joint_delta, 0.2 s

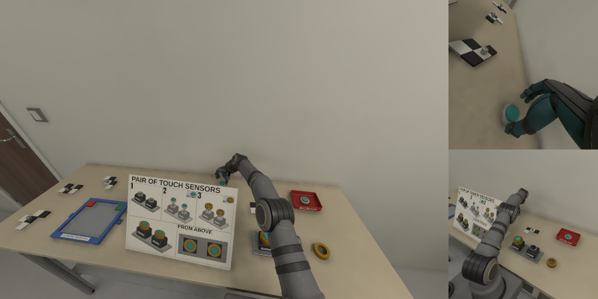R joints -13 65 14 40 13 46 -45, 645 266 42, 1 0 -100, 59 81 0, 54, tips 13 6 105, 18 73 106, 3 72 106. Torso joints 518. Base. Camera 28 171 660, 83 11 -55, 13 -99 0

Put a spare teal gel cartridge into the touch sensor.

R503519505510502474487501t500500500i500500500m500500500 B500500500
